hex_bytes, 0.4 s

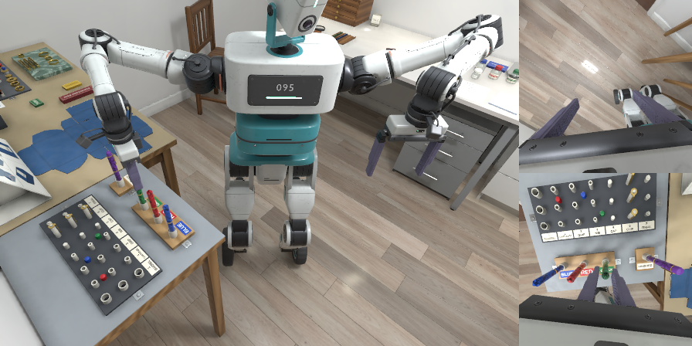R -341 693 640, 0 100 -1, -54 0 84, 29. L 388 590 609, 0 100 0, -100 0 -5, 128. Base. Camera 831, 3 71 70, 100 -4 0

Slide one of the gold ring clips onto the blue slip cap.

80880374B800800800C5A800800800800800800000800800800
